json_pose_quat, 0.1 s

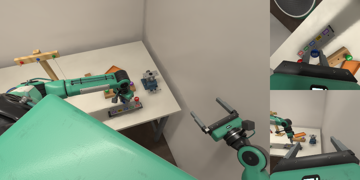R 504 -70 341, 60 78 -16, 79 -57 23, 110. L 476 322 106, 0 0 -100, 7 100 0, 29. Camera 115 37 853, 51 29 -81, 50 -86 0
{"right": {"position": [0.504, -0.070, 0.341], "rotation": [0.217, -0.639, -0.411, -0.613], "gripper": 0.110}, "left": {"position": [0.476, 0.322, 0.106], "rotation": [0.001, -0.033, -0.999, -0.002], "gripper": 0.029}}

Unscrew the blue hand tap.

{"right": {"position": [0.505, -0.070, 0.340]}, "left": {"position": [0.480, 0.323, 0.105], "rotation": [-0.003, 0.206, -0.979, -0.002], "gripper": 0.023}}
